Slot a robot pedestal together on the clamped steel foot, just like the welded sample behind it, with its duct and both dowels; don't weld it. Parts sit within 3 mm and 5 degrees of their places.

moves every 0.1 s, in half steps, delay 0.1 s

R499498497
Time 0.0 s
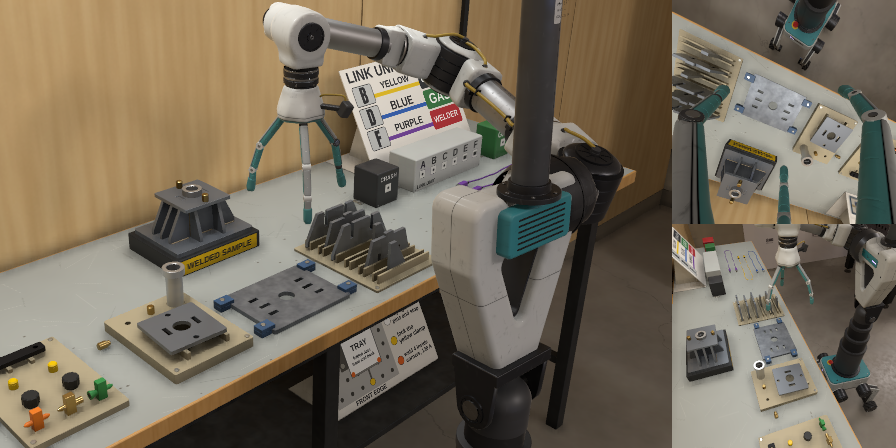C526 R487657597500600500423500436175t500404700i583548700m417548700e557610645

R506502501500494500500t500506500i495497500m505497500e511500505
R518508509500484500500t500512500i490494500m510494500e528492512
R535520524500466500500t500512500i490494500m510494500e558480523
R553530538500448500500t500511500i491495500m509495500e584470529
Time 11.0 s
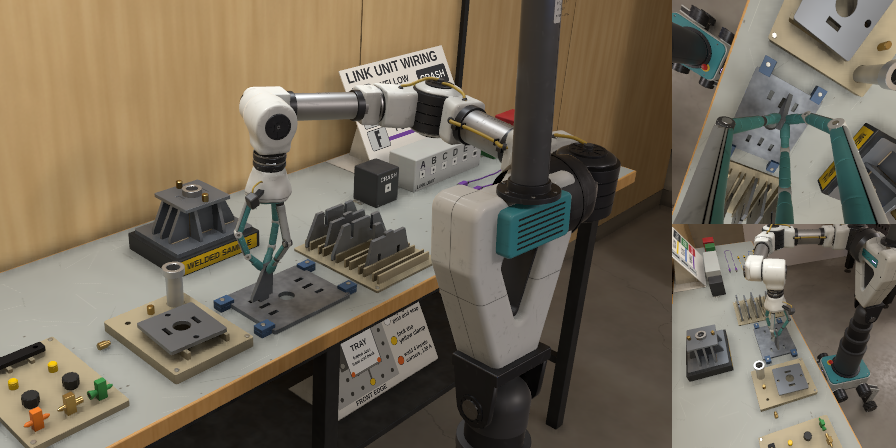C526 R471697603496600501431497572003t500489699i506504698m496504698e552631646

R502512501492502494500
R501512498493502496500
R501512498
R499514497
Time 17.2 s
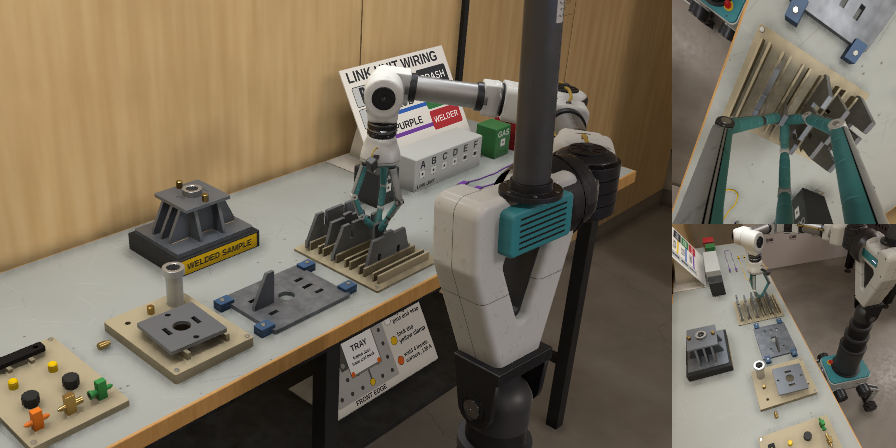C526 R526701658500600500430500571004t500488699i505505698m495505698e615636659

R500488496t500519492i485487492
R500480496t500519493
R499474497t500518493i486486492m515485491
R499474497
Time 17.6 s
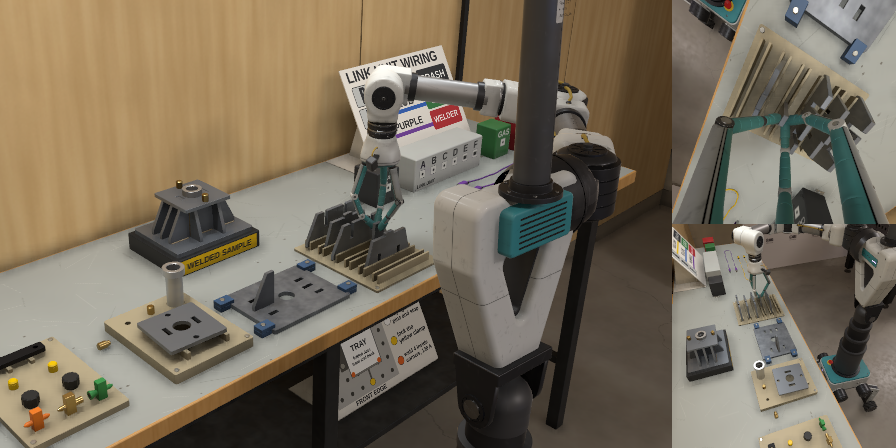C526 R526700658500600500430500571003t500489698i505504697m496504698e615635659

R499478497
Ri486486493m514484492
hold
Rt500519493i487485493m514483492
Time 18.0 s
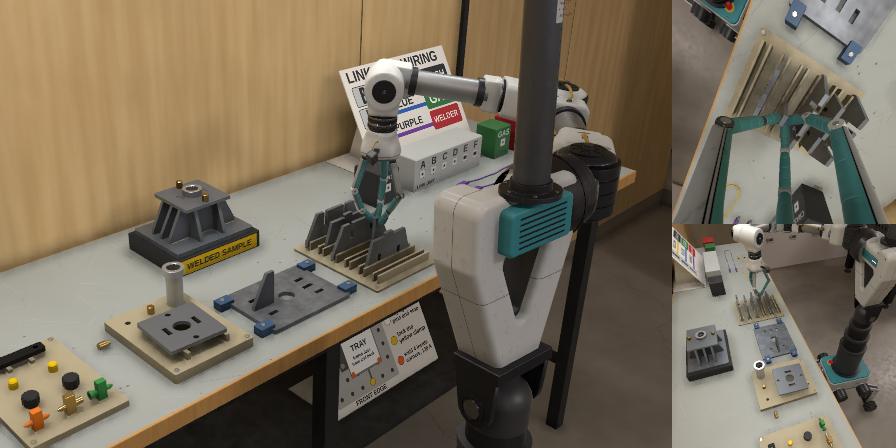C526 R526697658500600500430500571003t500489698i505504697m496504698e615634659

hold
hold
R499478497
R499456497i488485493m513483492
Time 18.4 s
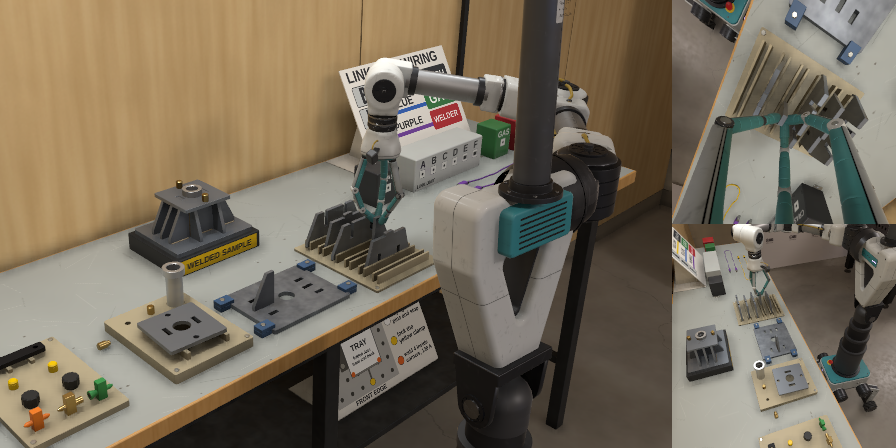C526 R526697658500600500430500571003t500488699i505503698m496503698e614634659

R498422495
R492398489
R473392469t500520492i489485493m512483492
R447402444501500498500e436452502
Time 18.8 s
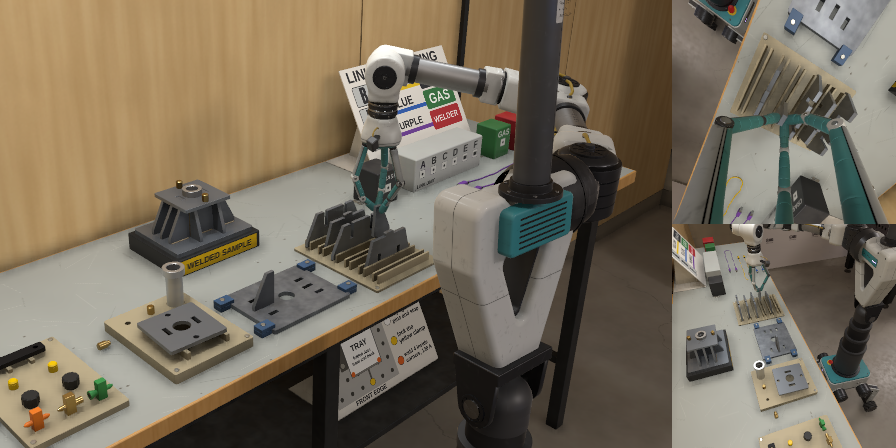C526 R526688658499600500430499571003t500488699i505503698m496503698e613631659

R422430418
R407456404
R400478396t500521492i490486494m510483493e393458491
R397490392501498498500e391460485
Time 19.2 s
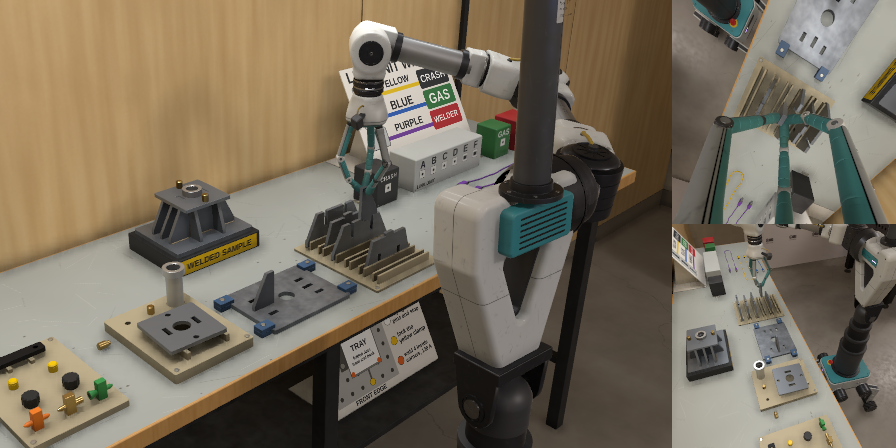C526 R516676648500600501430500571003t500487699i505503698m496503698e601624659

R397500392e389466480
R399510393i491485494
R405534400502500501500
R417560411
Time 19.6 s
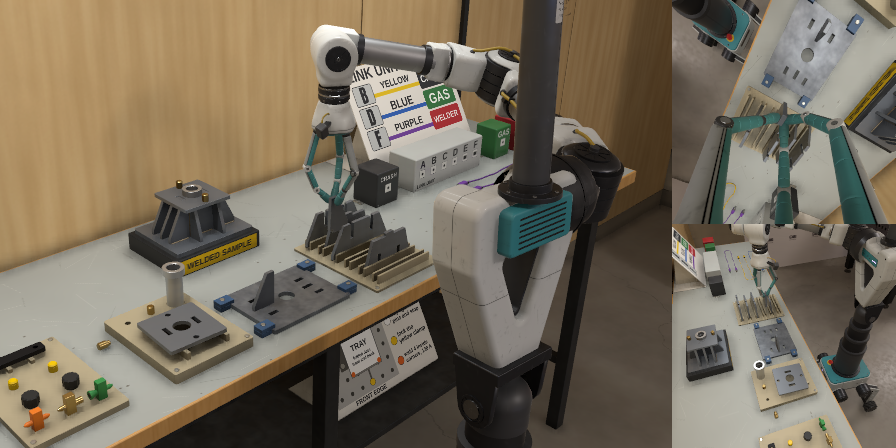C526 R500675632501600501429500571003t500487699i505503698m496503698e583619656

R439588434i492485494m509483492
R463602459
R484594478
R495574488
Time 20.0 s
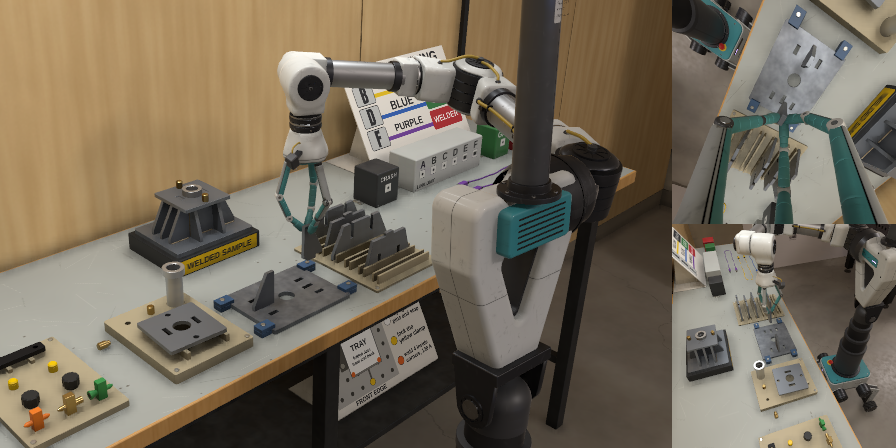C526 R489687621501600502430500571003t500487699i505502698m496502698e570623653

R498544495
hold
hold
hold
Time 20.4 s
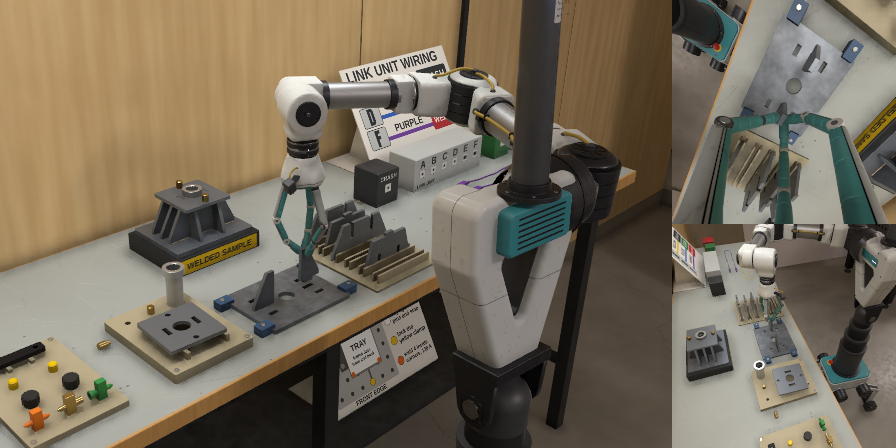C526 R488697620501600502429499571003t500487699i505502698m496502698e569628654

hold
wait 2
R499502497499500497500t500522491i493485494m508483493
R500508500500502496500
R500514500
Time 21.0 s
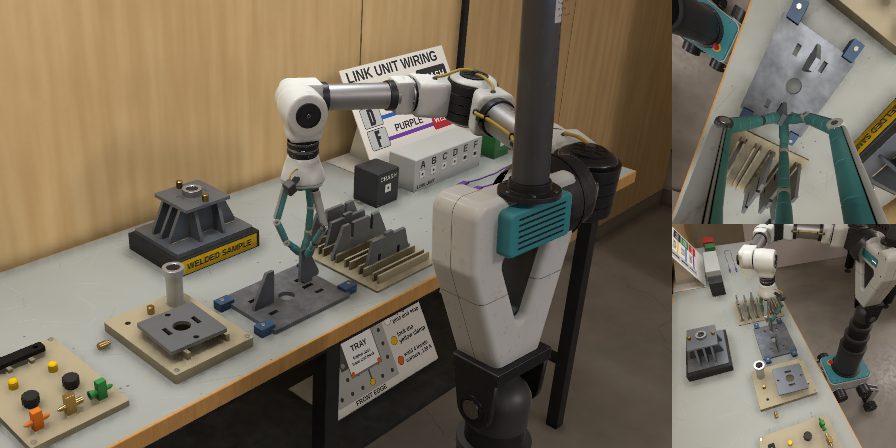C526 R488698620502600501430500571003t500487699i505502698m496502698e569629654

R500516500
R499516497
R500516496
hold
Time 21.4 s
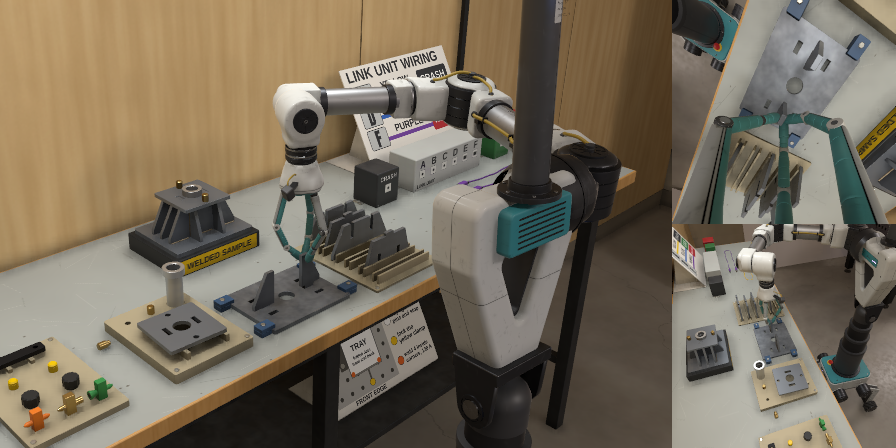C526 R488700620503600501430501571003t500487699i505502697m496502698e568630654

hold
hold
hold
Rt500517493i494491496m508490495
R499496497t500506498i498496499m502496499
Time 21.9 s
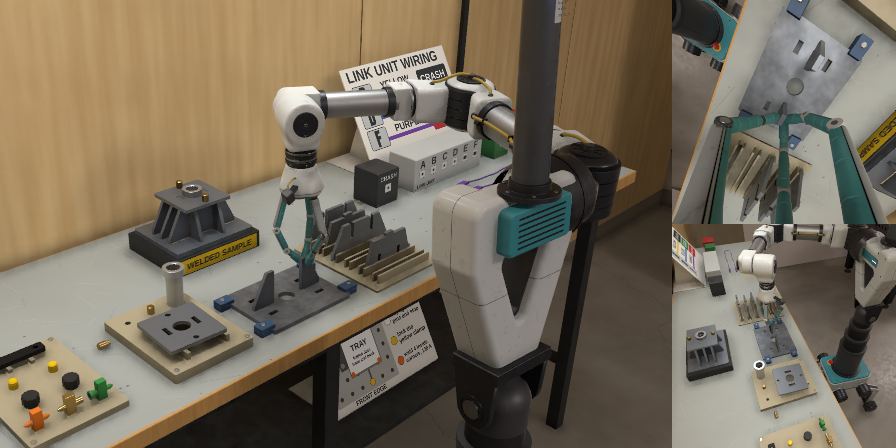C526 R488702620503600501430501571003t500487699i505502697m496502698e568631654

Rt500499500i501500500m499500500
Rt500499500i501500500m499500500
Rt500499500i502501500m498501500
Rt500499500i502501500m498501500
Rt500495500i507504500m493504500
Rt500492500i510506501m489506501
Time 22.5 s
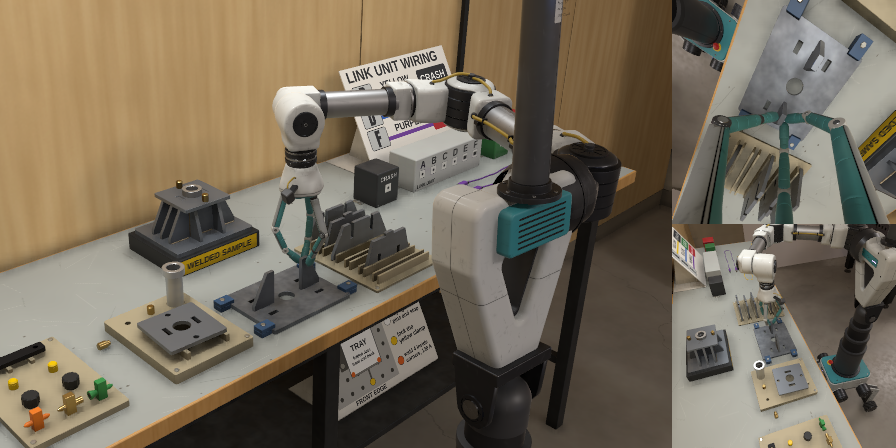C526 R488701620503600501430501571009t500484699i508504698m494504698e568631654

Rt500495500m490505501
R501496498t500499500i505503501
R501480498t500502500
R501460498m499501500
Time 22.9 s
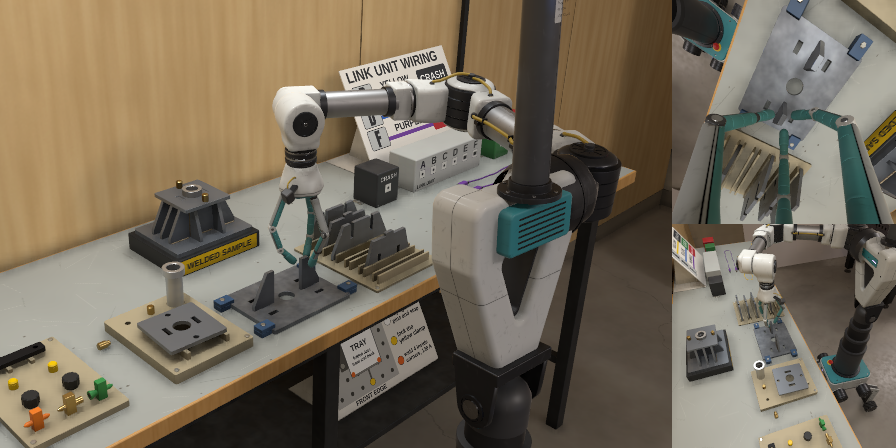C526 R488701620503600501430501571029t500477699i517510699m483510699e568631654

R510430512
R522412531
R545416563499500502500
R564436591
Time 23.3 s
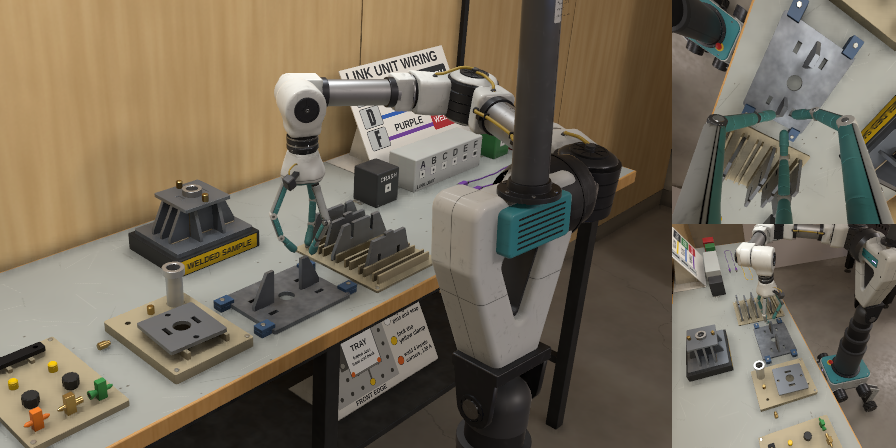C526 R489693622503600502430501571029t500479699i518510699m482511699e570627654

R577462608
R583482620499500502500e614498524
R584494623499498502500
R585502624
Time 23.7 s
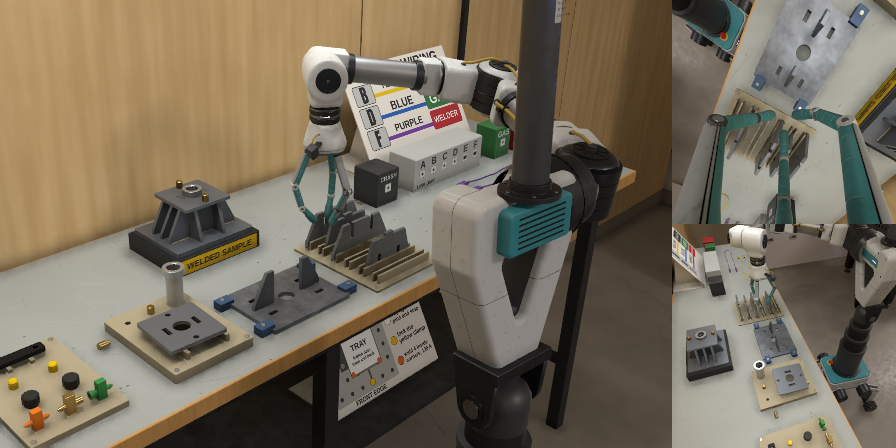C526 R500686637501600501430500571029t500479699i518510699m482511699e585624658

R583516616
R575532605500500500500
R555544577500500500500
R534548548
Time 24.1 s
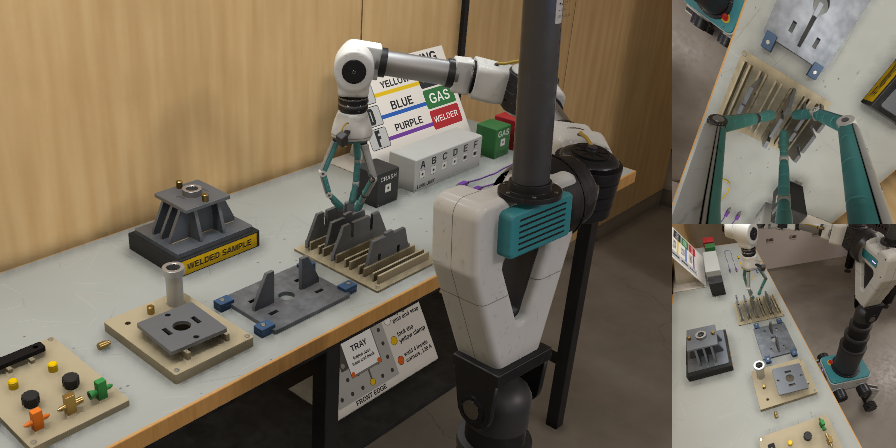C526 R513687656500600500429500571029t500479699i518510699m482511699e600626660

R517536520
hold
R501506498
hold
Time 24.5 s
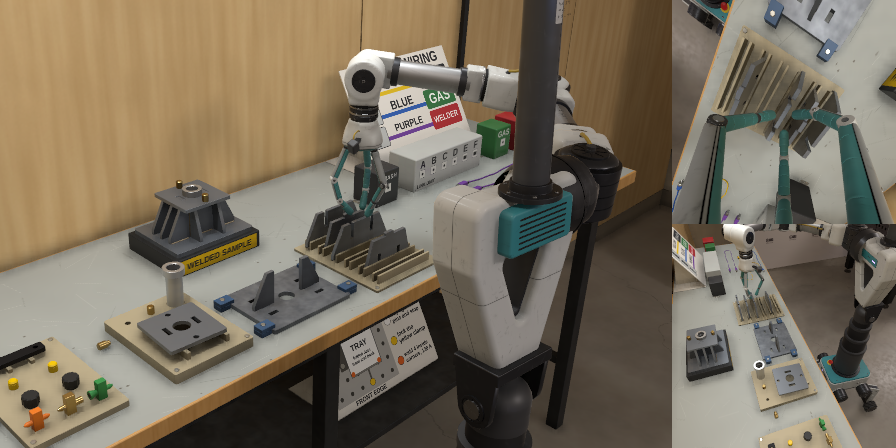C526 R517694662500600500429500571029t500479699i518510699m482511699e605630660

hold
R499498497
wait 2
R499504497
R498510499
R498516499
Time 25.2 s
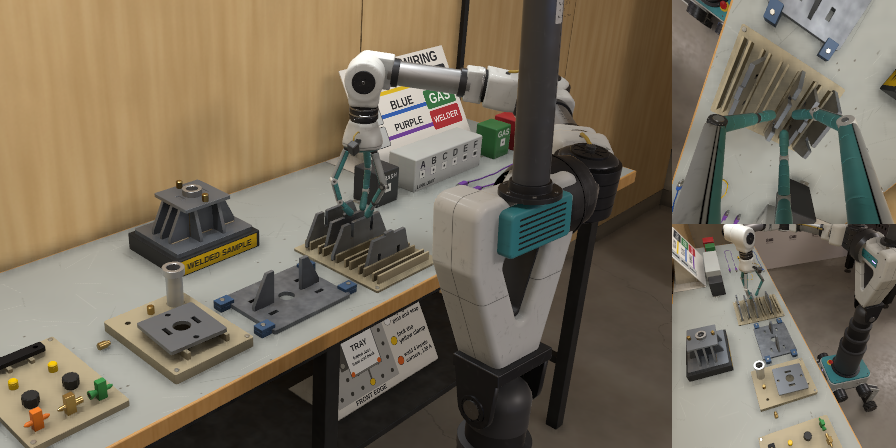C526 R517694662500600500429500571029t500479699i518510699m482511699e605630660

R498518499t500502500i498499500m502499500
R499522497t500508500i493497500m507496500
R499524497t500511500i490495500m510494500
R499520497501500503500t500501500i498499500m502499500
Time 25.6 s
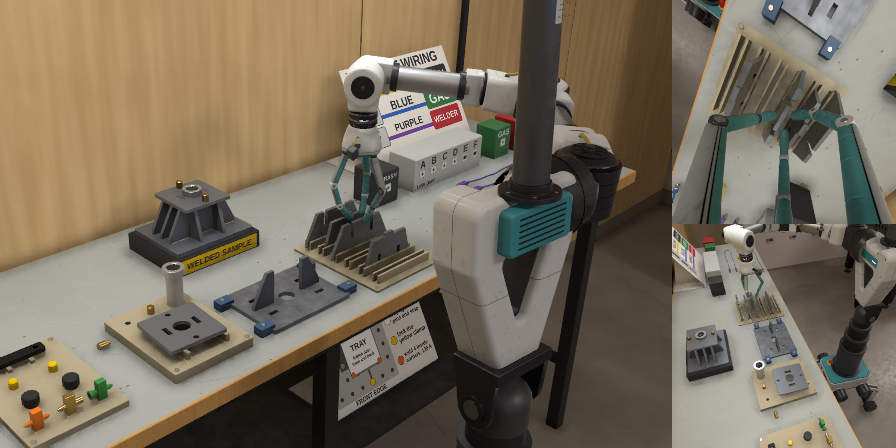C526 R517698663500600500429500571023t500482699i516509699m484509699e605631660

R499514497t500508497i489493496m511493496
Rt500518492i479487489m522487489
R499502497500500500500t500526489i470482484m530482484
Rt500525490i477484488m523484488
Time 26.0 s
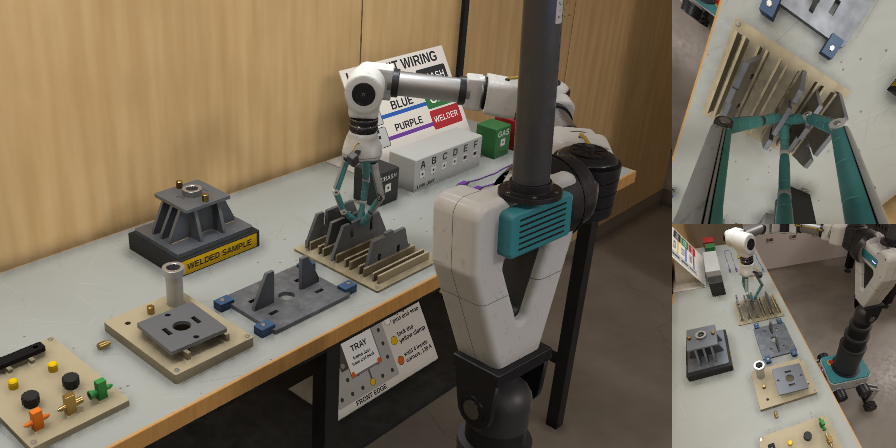C526 R517701663499600500429499571003t500489698i504505696m496505697e606633660

R499498497i478483488m522483488
hold
Ri478482488m521483488
R499490497
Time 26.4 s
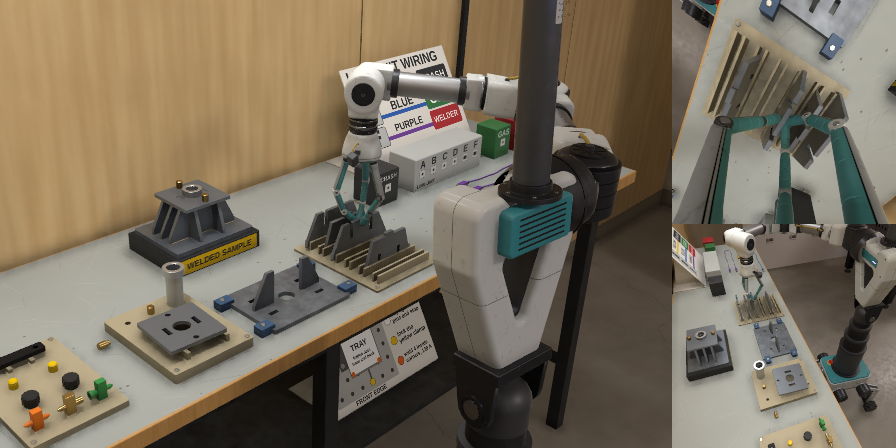C526 R517701663500600500429500571002t500489697i504504696m496504697e606633660

R499482497
R499474497i479482488m521482488
R499470497
R500474496
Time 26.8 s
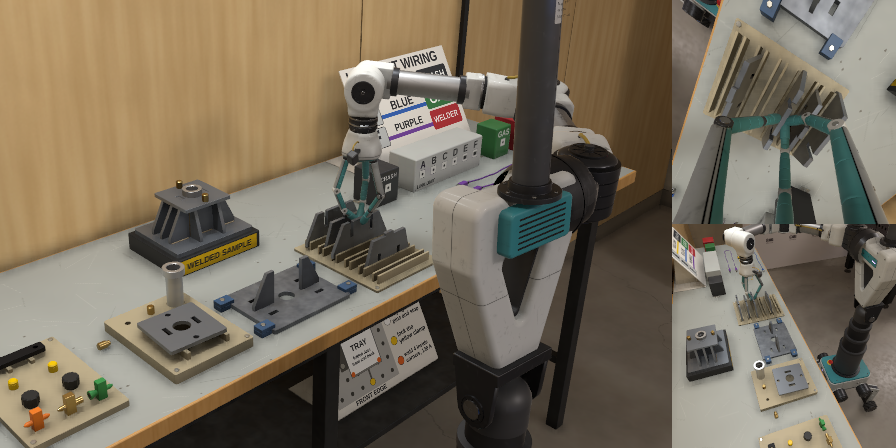C526 R517699663500600500429500571002t500489698i504504697m496504697e606632660

R500482496t500525490i479481487m520481488
hold
R500488496
Rt500524490i480480487
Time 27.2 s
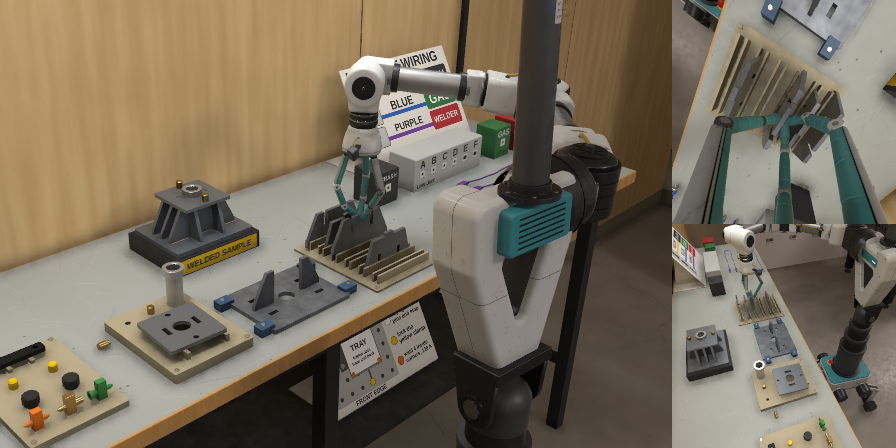C526 R517697663500600500429500571002t500489698i504504697m496504697e606631660

hold
Rt500525490m519481488
R499492497
R499490497
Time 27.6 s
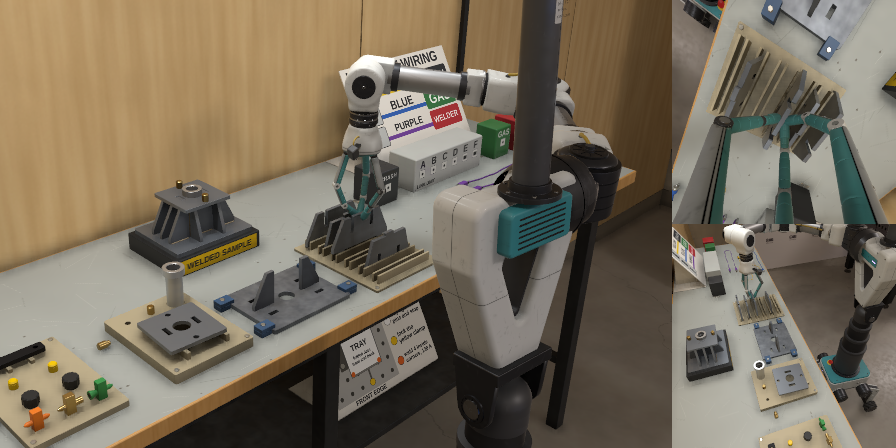C526 R517697663500600500429500571002t500488698i504503697m496503697e606631660

R499474497i481480488m518481488
R500454496e498480499
R499422493e496468498
R496396487e493454496
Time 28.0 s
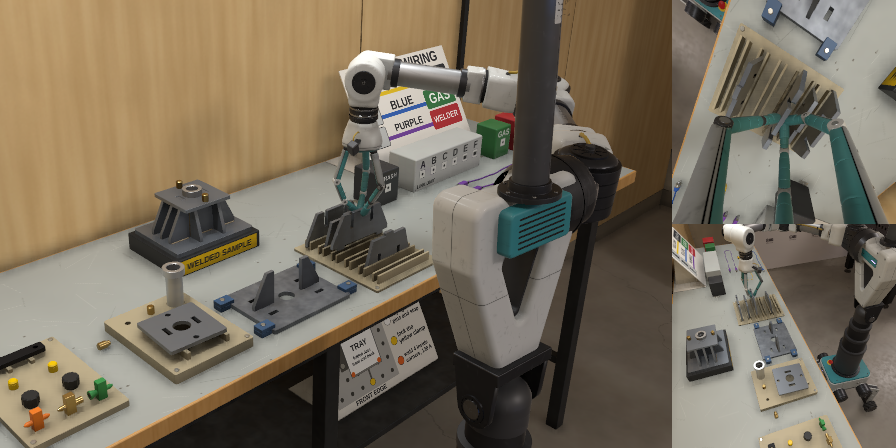C526 R517692663500600500429500571002t500488698i504503697m496503697e605629660

R480388463i482480488m517481489
R464398433
R447426401503500499500
R436452383
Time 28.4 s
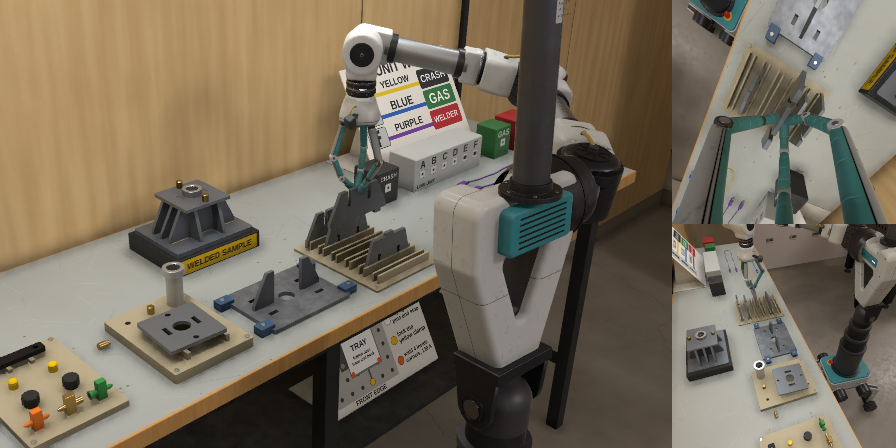C526 R512677655499600500429499571002t500488698i504503697m496503697e600621659

R432476372
R430486368502500501500i483480488m516480489
R428492367502500501500e410488484
R428494367e408482478
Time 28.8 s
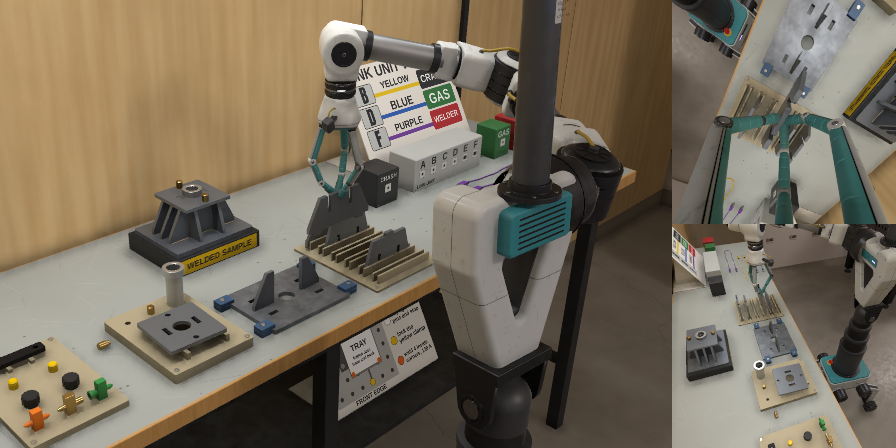C526 R503675638500600502429499571002t500488698i504503697m496503697e589619658

R430500368502500501500
R432510369502500501500t500526489i484480489m515480490
R436532378
R443558391
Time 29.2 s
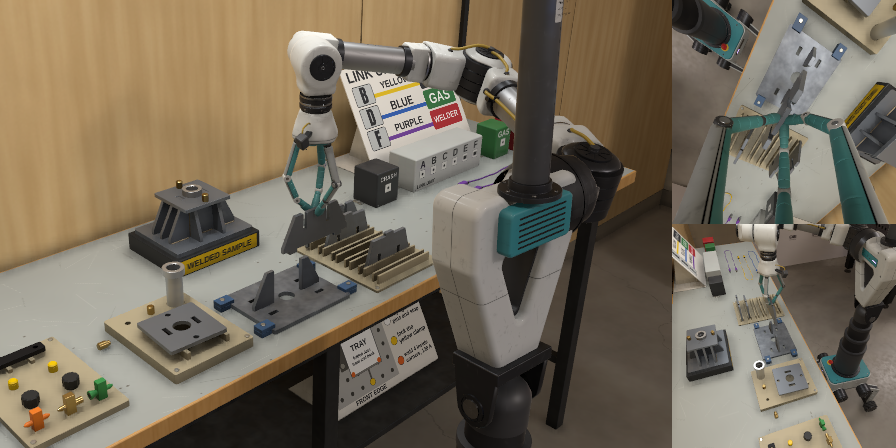C526 R491676619499600503429497571002t500488698i504503697m496503697e574617654

R459584421
R474600449
R488590474i485479490m514480490
R497572487
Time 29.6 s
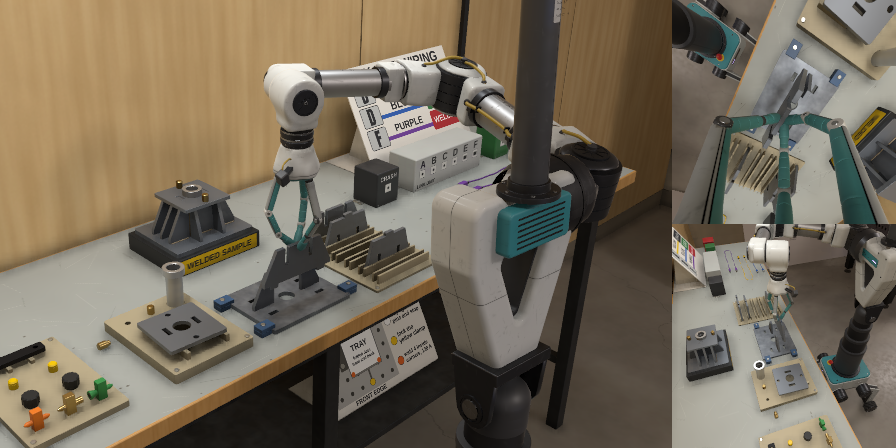C526 R485689607499600503430497571002t500488698i504503697m496503697e562622650

R501540494
R502518496502500501500
hold
hold
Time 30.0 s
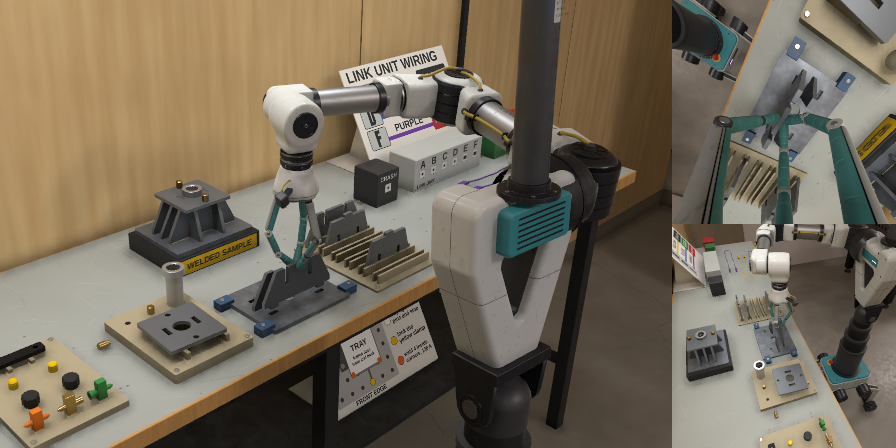C526 R485697606499600503430497571002t500488698i504502697m496502697e561627650

R500494496i486479489m513480490
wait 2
Rt500527489i487479490m512480491
hold
R499500497498498499500
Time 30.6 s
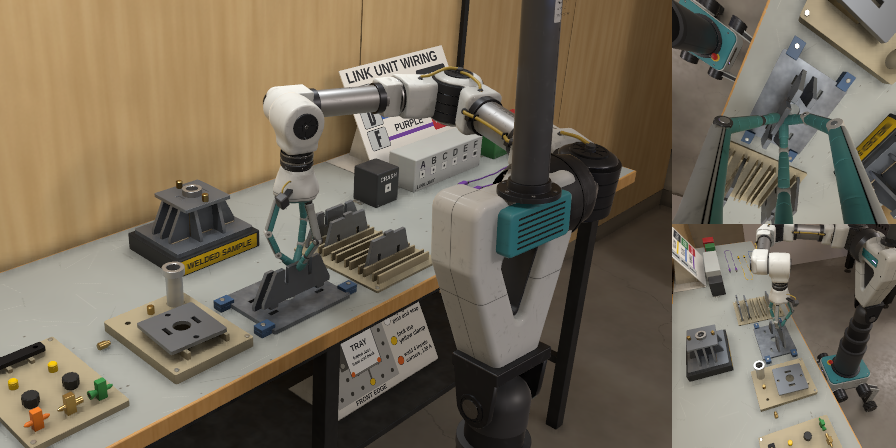C526 R485697606499600503430497571002t500487698i504502697m495502697e561627650

R499504497496498498500
R499510497
R499512497496500498500
R500514496
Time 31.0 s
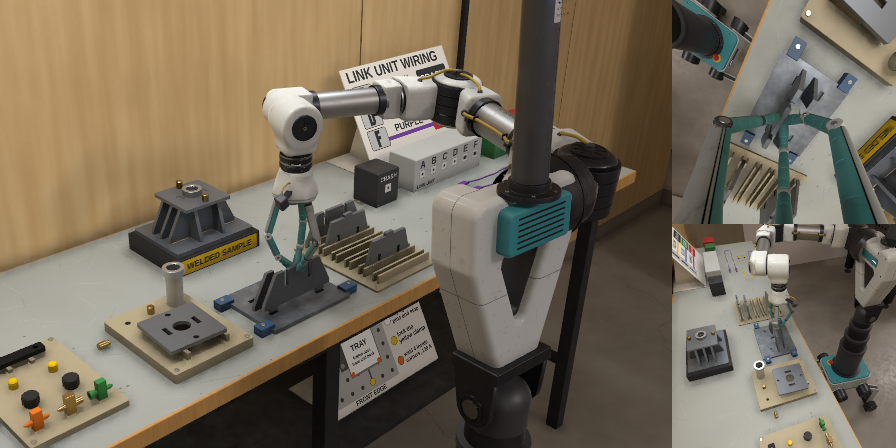C526 R485698606499600502429498570002t500487698i504502697m495502697e561628650

R500512496
R502508496
hold
hold
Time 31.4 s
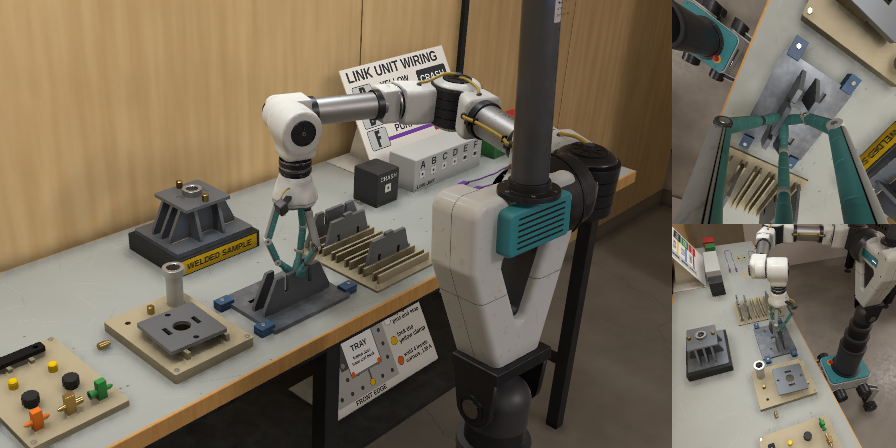C526 R485701606500600501429499571002t500487698i504502697m495502697e561630651

hold
R500498496t500514495i493490496m506491496
R499496497t500501500i500500501m500500501
Rt500499500i501500500m499500500
Rt500499500i501500500m499500500
Rt500499499i502500499m498500499
Rt500498499i502501499m498501499
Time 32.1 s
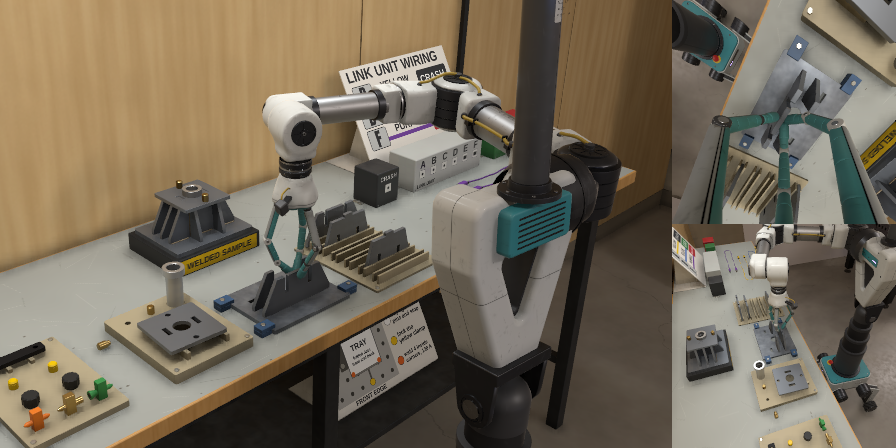C526 R485701606500600501429499571007t500485699i506504698m494504698e561630651

Rt500492500i511506500m489506500
Rt500492501i512506501m489506501
Rt500496501i509505502m492504502
R500488496t500501501
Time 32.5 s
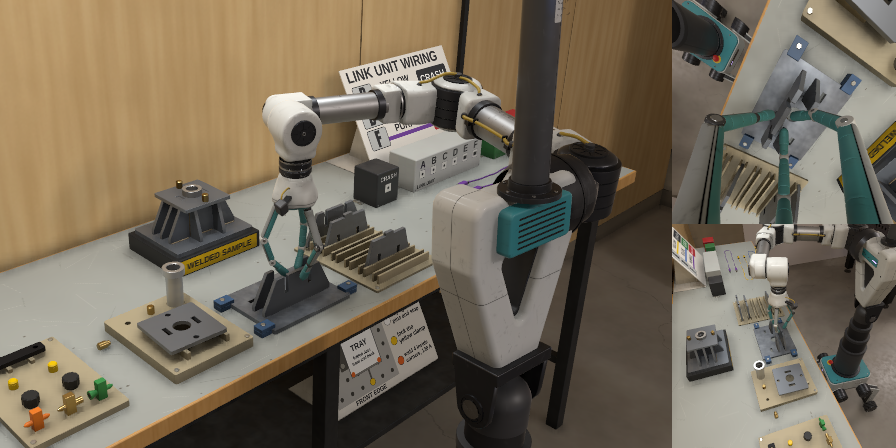C526 R485701606500600501429499570028t500477699i517510698m483509698e561630651

R502468496m499501501
R503442508
R508418529
R514416561
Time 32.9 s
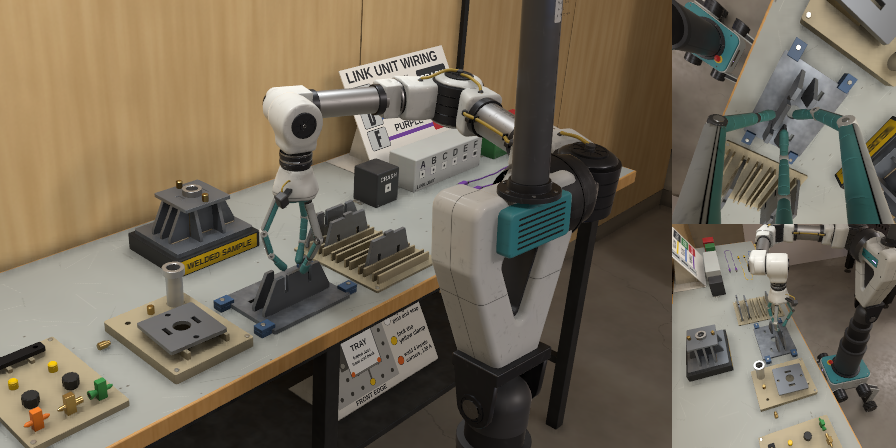C526 R485696607500600501429499570030t500478700i519511699m482511699e561628651

R525430593
R531456621
R535476634e580490527
R536490641
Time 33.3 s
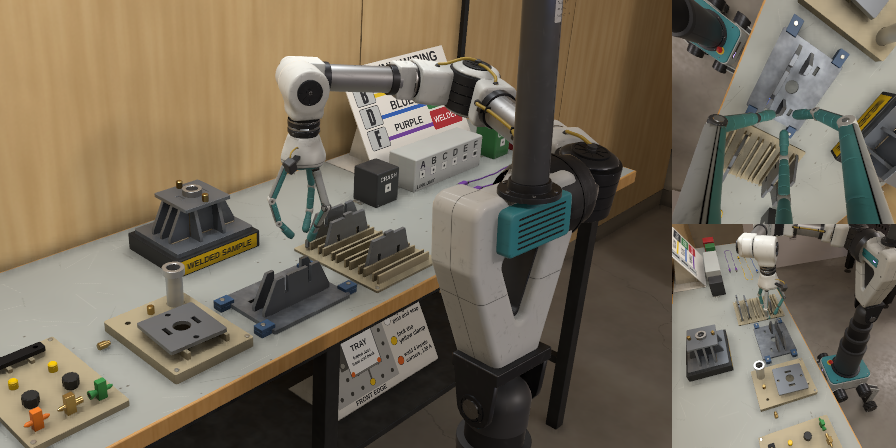C526 R488686621500600501429499570030t500478700i519511699m482511699e569623653

R536494641
R536496641500500500500
R538496642
R538500642
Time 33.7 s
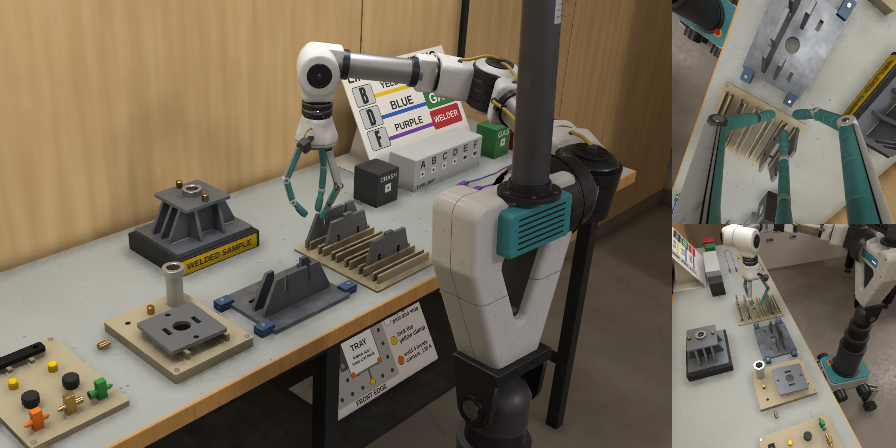C526 R494685643500600500429500570030t500478700i519511699m482511699e580623657

R538502642
R536514637501502498500
R533530626
R525542598
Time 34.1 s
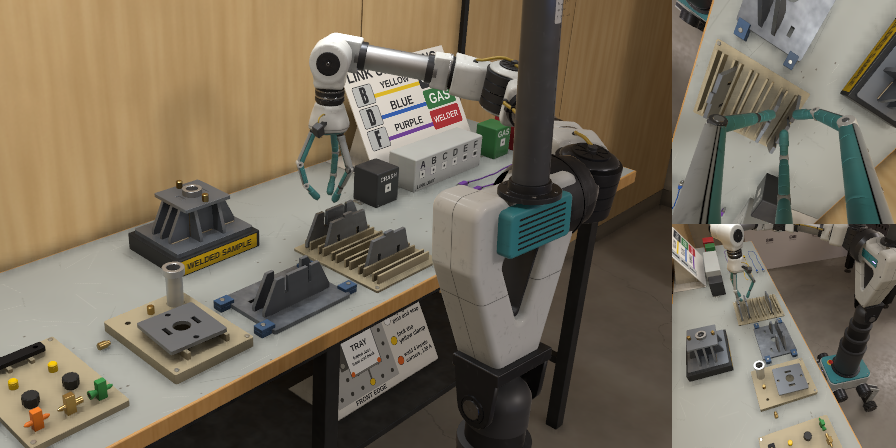C526 R501687668500600500429500571030t500478700i519511699m482511699e589625658

R516548562
R509538531
R504524511
hold
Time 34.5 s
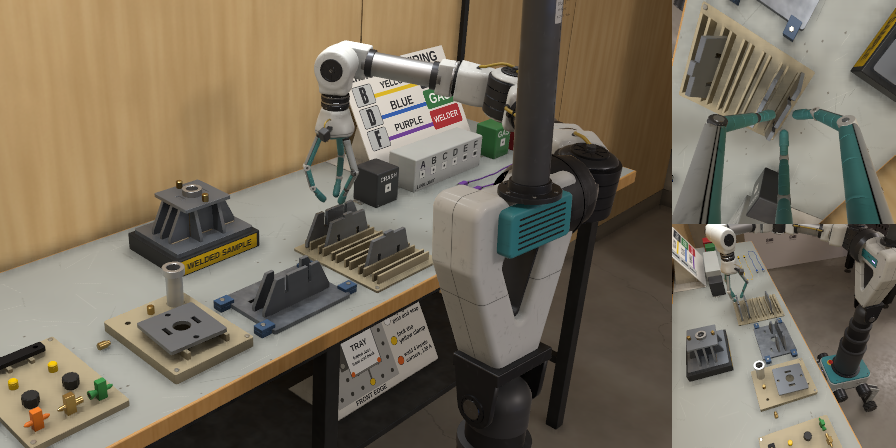C526 R503694676500600500430500571030t500478700i519511699m482511699e590628659

hold
hold
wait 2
R499504497
R499510497
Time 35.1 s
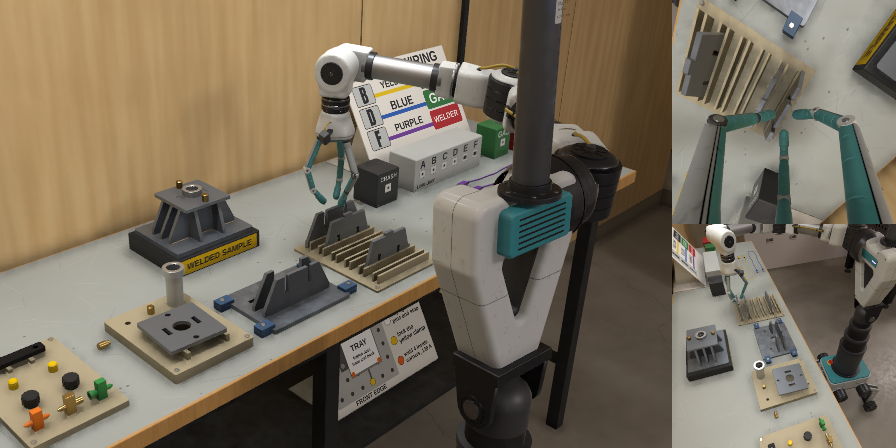C526 R503694677500600500430500571030t500478700i519511699m482511699e590628659

R499516497
R499518497499498502500t500503500i498499500m502499500
R499522497t500509500i493496500m507496500
R501524498t500512500i490494500m510494500
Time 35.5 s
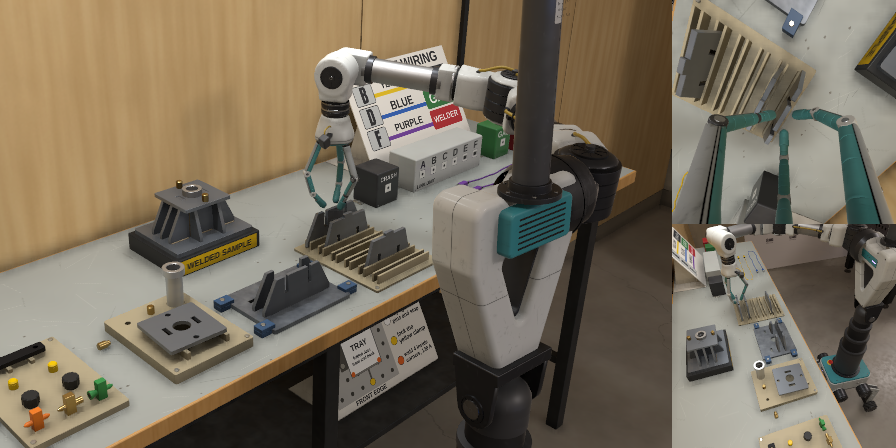C526 R503697677500600500429500571027t500481700i517510699m483510699e590629659

R502522496500500500500t500503499i497498499m503498499
Rt500509496i489493495m512493495
R499506497t500518492i479487490m521487490
Rt500524490i472483486m528483486
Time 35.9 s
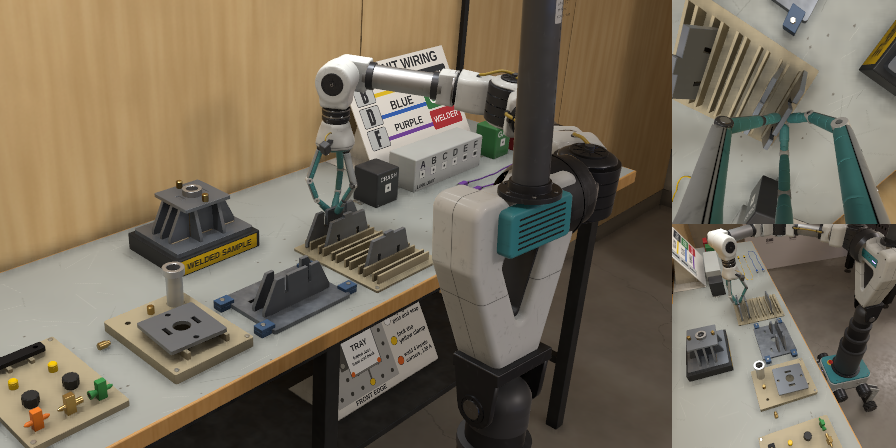C526 R503700677500600500429500571006t500489698i507505697m494505697e590631659

Rt500524490i478484488m521484488
Rt500525490m521483488
Ri479483489
Ri480483489
R500490496
R500482496t500523491m520482488
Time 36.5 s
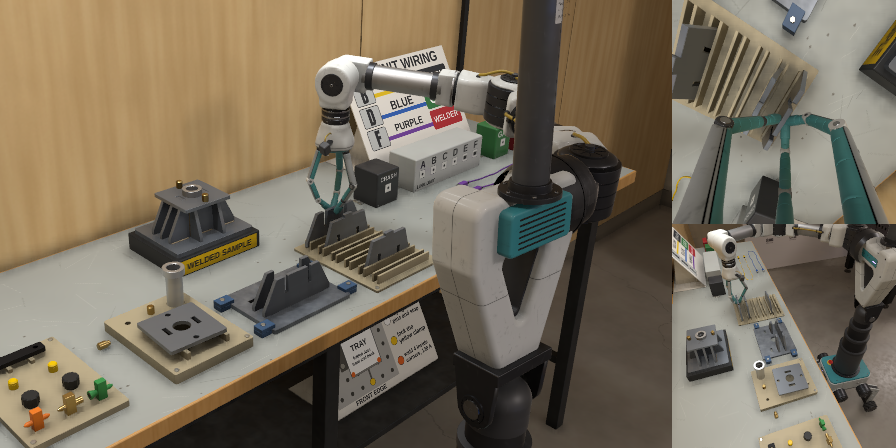C526 R503701677500600500429500571002t500490698i504505696m496505697e590631659

R499476497
R499470497t500525490i480482488m520481488
R500472496
Rt500525490i481481488
